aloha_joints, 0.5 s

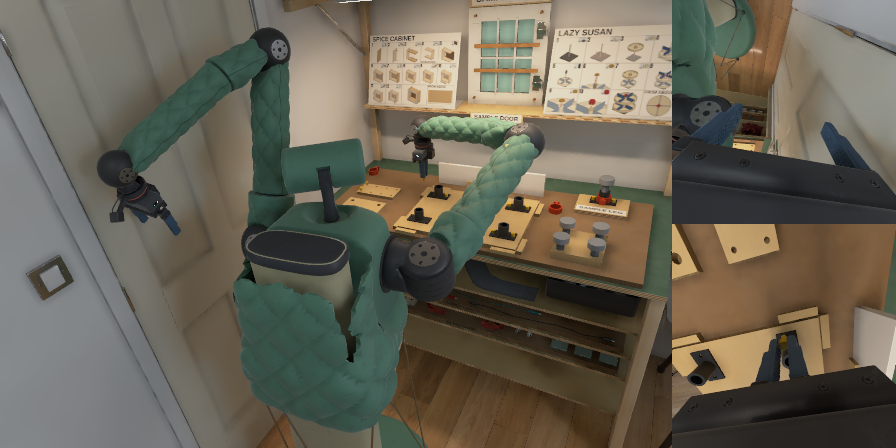R joints 108 21 -108 84 -73 81 -24, 860 3 132, 0 0 -100, 99 -12 0, 12. L joints 158 -3 24 134 20 84 13, -120 426 426, 33 12 -94, 6 99 15, 110. Torso joints 574. Base. Camera -825 -530 991, 74 44 -51, 43 -89 -14
[2.749, -0.057, 0.418, 2.345, 0.349, 1.462, 0.221, 1.00, 1.884, 0.367, -1.882, 1.466, -1.266, 1.408, -0.420, 0.11, 0.574, 0.000, 0.000, 0.000]

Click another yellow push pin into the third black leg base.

[2.749, -0.057, 0.418, 2.346, 0.349, 1.461, 0.221, 1.00, 1.854, 0.416, -1.907, 1.510, -1.301, 1.373, -0.426, 0.00, 0.574, 0.000, 0.000, 0.000]
